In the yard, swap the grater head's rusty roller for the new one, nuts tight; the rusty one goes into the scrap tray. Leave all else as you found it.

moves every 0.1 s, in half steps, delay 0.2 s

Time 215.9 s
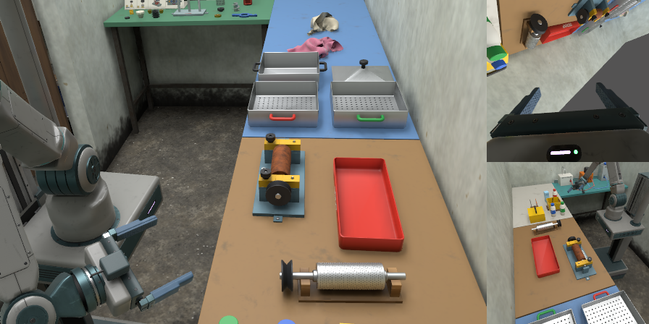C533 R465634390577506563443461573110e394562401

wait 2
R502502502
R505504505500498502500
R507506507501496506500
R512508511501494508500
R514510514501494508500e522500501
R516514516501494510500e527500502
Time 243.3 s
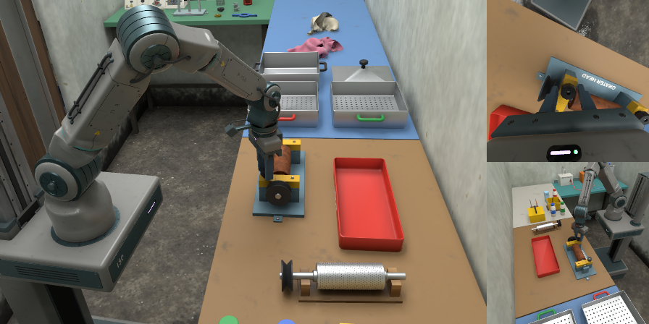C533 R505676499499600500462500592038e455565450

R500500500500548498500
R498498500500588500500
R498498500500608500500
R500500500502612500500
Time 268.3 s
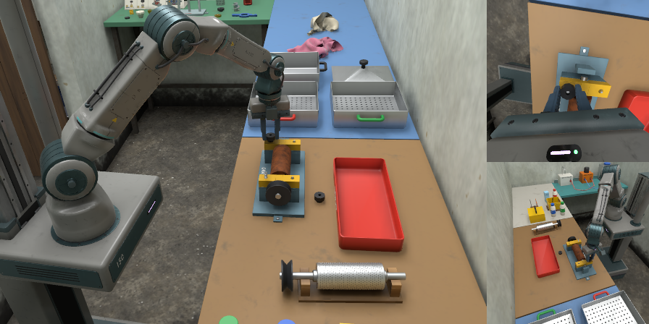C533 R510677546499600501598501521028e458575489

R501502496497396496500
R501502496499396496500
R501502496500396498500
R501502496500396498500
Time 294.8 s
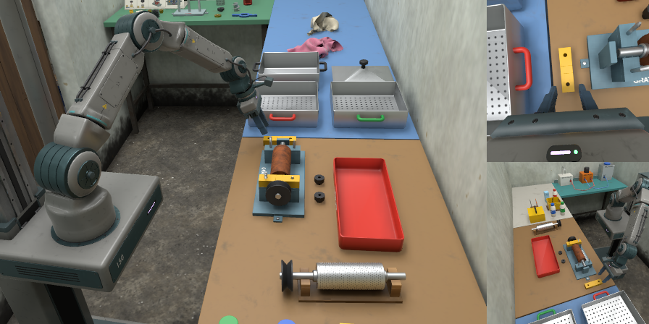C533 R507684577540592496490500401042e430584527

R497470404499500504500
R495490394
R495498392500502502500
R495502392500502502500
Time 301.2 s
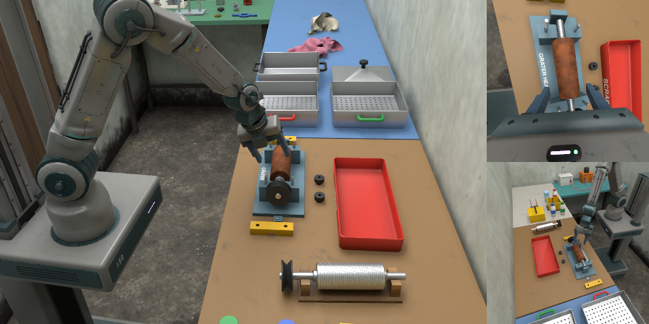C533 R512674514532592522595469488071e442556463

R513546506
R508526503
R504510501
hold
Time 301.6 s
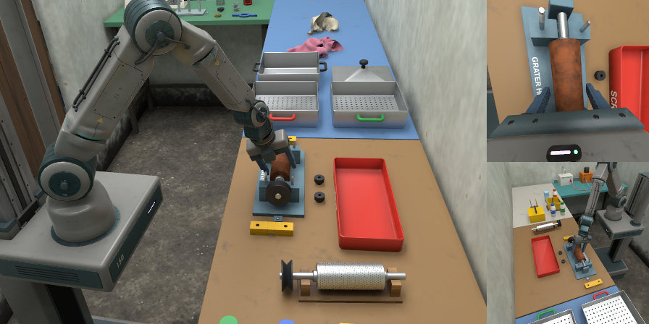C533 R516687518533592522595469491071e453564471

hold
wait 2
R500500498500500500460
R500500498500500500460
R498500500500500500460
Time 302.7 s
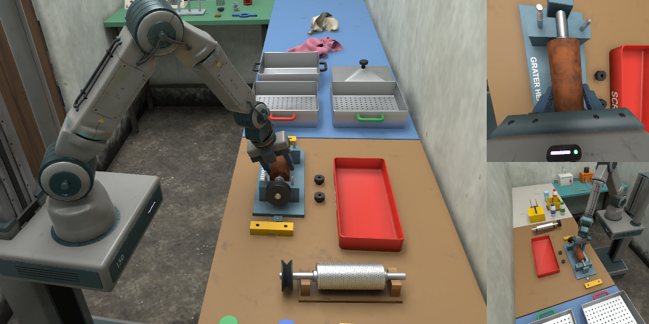C533 R517687518533592522594469491055e453565472

R513422492
R534430481
R558450470500500498500
R577474461499500496500
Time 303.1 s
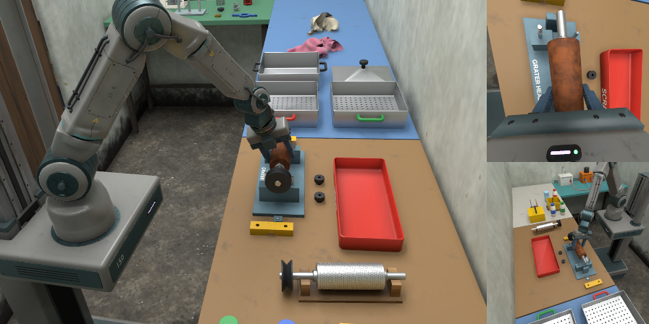C533 R518675518533592522594469491055e448560466

R587492456499500496500
R588498453499502496500
R588498453499502496500
R589498455499500494500
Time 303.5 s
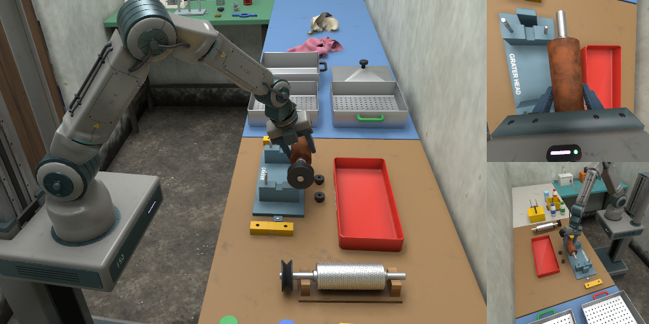C533 R533669510534592521594467492055e454564458

R588498453
R588496453497500496500
R585504456497500496500
R577518461
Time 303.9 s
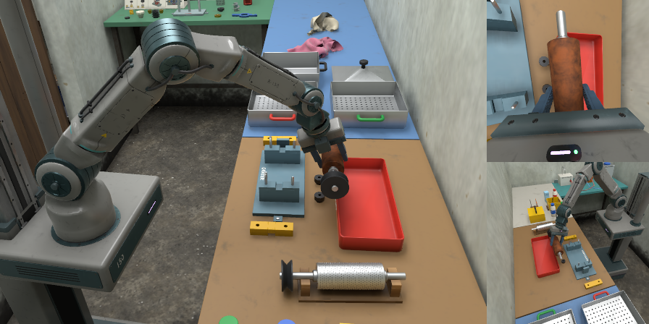C533 R553670500536591521593465491055e464573452

R560534467499502496500
R534542481
R512534496
R500512502
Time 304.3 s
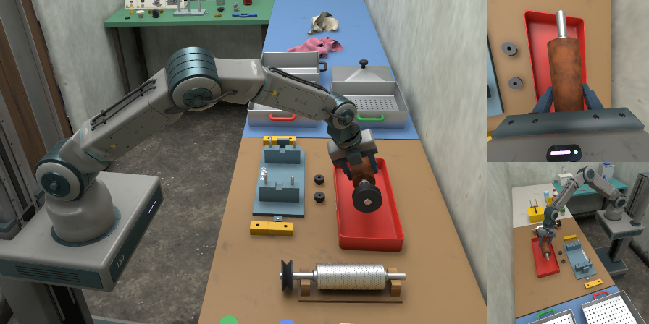C533 R570675491537591519593464491055e474586450

hold
hold
R498492498
hold
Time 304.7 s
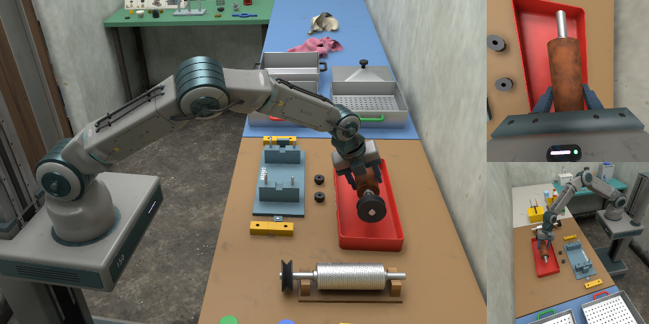C533 R572681491538591519593463491055e476589450

hold
hold
R498492498
hold
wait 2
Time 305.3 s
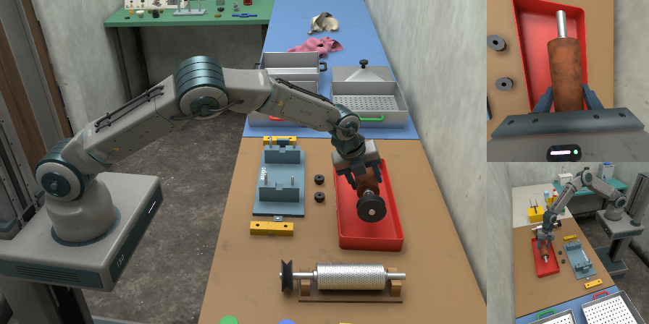C533 R572681491538591519593463491055e476589450

R498512500500498498500
R498532500
R498548500
R498550500
R498540498
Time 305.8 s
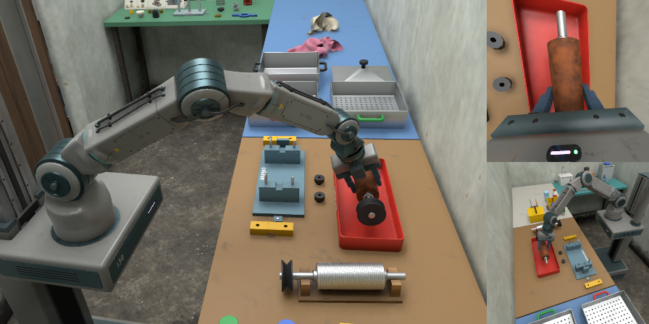C533 R572685491538590519592463492055e477591450

R498524498
R498506500
R496500501
hold
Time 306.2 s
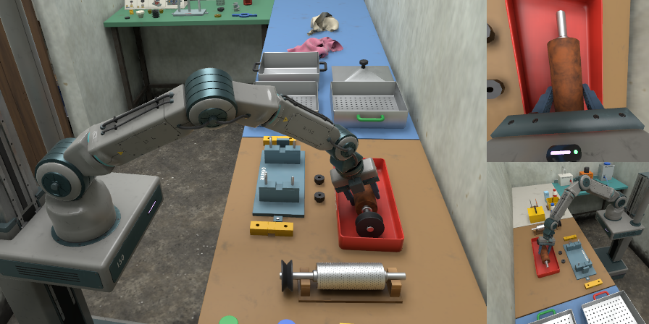C533 R572694491539590519592462492055e480595451

hold
R498504500500500502516
hold
hold
hold
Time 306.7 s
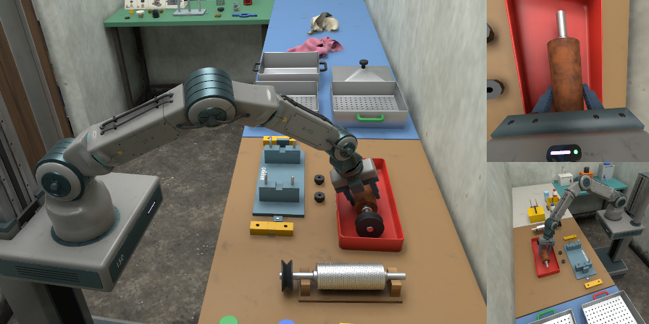C533 R572694491539590519592462492067e480596451

R494492497
R485472494
R481444491502504500500
R478424487502512502500
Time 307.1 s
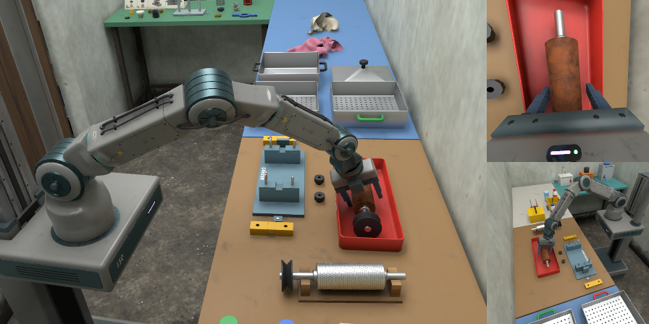C533 R571694491538590519592463492071e480595450

R479414479505526505500
R479412465510542511500
R476430443510552511500
R468460418510554511500
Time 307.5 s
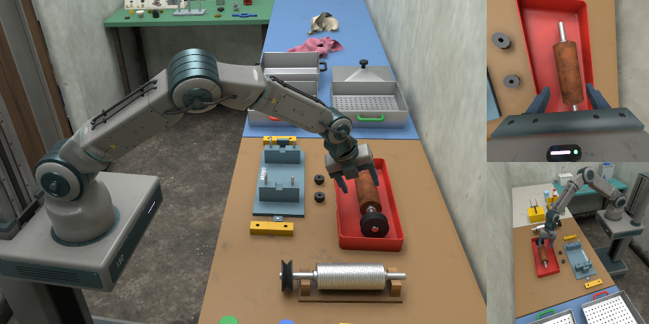C533 R567679488539591517592464482071e473584450

R463482406509552509500
R462494398509550507500
R460500399507548505500
R460502401507546505500
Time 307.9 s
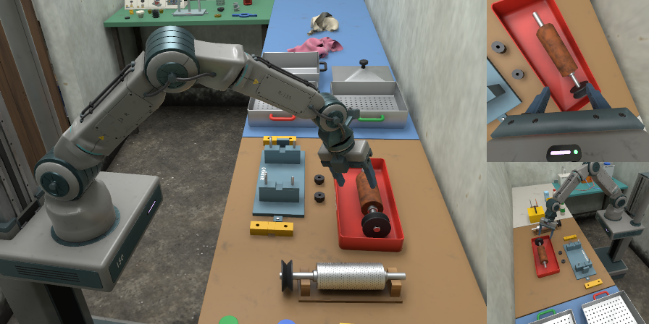C533 R560669472537592509579474445071e464573448

R460500401507546505500
R460500401506546503500
R460500401506546501500
R460502399506546501500
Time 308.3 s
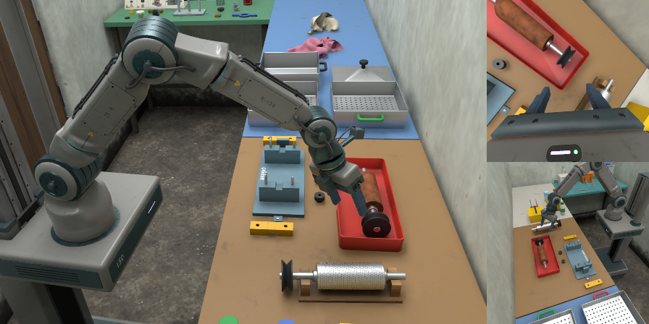C533 R552669450535594501555480419071e457567444

R463514406508550501500
R469534420508552499500
R478544443506546497500
R490542471504532497500
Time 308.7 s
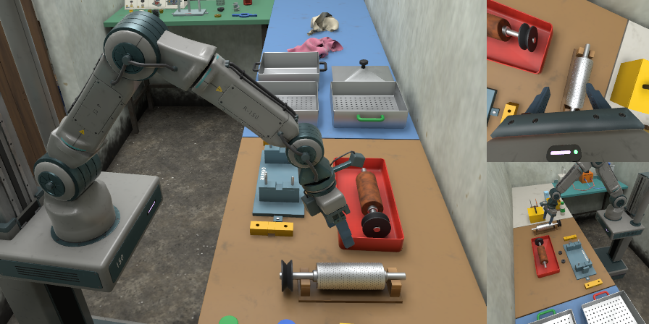C533 R543670428534594494523485404071e452564441

R497528490502518500500
hold
hold
hold
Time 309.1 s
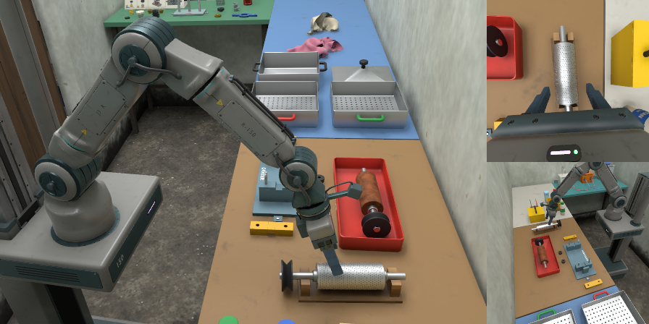C533 R540679420532594488497489401071e456567442

hold
hold
R502502502
hold
hold
